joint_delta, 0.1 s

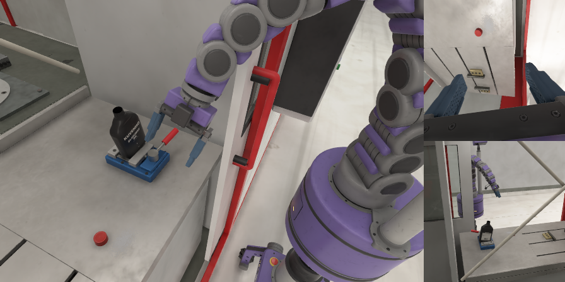R joints -27 4 9 26 -5 14 -69, 503 237 1297, 26 35 -90, -96 4 -26, 94. Torso joints 246. Base. Camera 305 577 1697, 22 -69 -69, -92 -38 9

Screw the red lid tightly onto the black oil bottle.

R500518507511421459380500
